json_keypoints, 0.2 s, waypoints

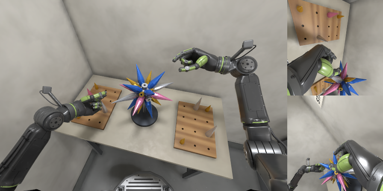R 493 -134 1102, -32 93 -21, 93 35 13, 20, tips 15 22 125, 15 71 126, 6 43 70, -10 41 64, -22 40 58. L 460 182 956, 58 -82 0, -39 -27 88, 21, tips 15 -22 125, 15 -72 126, 6 -43 74, -10 -41 64, -21 -40 57. Base. Head 0 52. Camera 97 1 1417, 62 0 -79, 0 -100 0
{"right": {"points": [531.1, -244.8, 1127.2, 474.7, -140.6, 1099.8, 511.9, -126.7, 1105.2], "thumb": [15.4, 22.0, 124.8], "index": [15.5, 71.0, 125.6], "middle": [6.3, 43.1, 70.5], "ring": [-10.1, 41.3, 64.3], "little": [-22.0, 39.6, 57.8]}, "left": {"points": [390.6, 280.1, 956.1, 452.2, 176.7, 974.1, 467.9, 187.9, 938.2], "thumb": [15.2, -22.1, 124.7], "index": [15.4, -72.1, 125.6], "middle": [6.4, -43.5, 73.6], "ring": [-9.7, -40.8, 63.6], "little": [-21.2, -39.5, 57.1]}, "base": [0.0, 0.0, 0.000], "head": [0.000, 0.907]}

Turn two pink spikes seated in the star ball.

{"right": {"points": [504.8, -262.6, 1118.1, 461.3, -149.4, 1107.9, 500.7, -141.4, 1108.2], "thumb": [15.2, 21.7, 124.8], "middle": [6.3, 43.1, 71.8], "ring": [-10.1, 40.3, 65.3], "little": [-21.7, 39.6, 58.1]}, "left": {"points": [438.4, 295.6, 966.2, 482.8, 182.8, 976.3, 498.8, 193.1, 940.5], "thumb": [15.2, -22.0, 124.7], "index": [15.3, -72.0, 125.6], "middle": [6.4, -43.5, 73.9], "ring": [-9.8, -40.8, 65.0], "little": [-21.4, -39.6, 58.7]}, "head": [0.000, 0.909]}
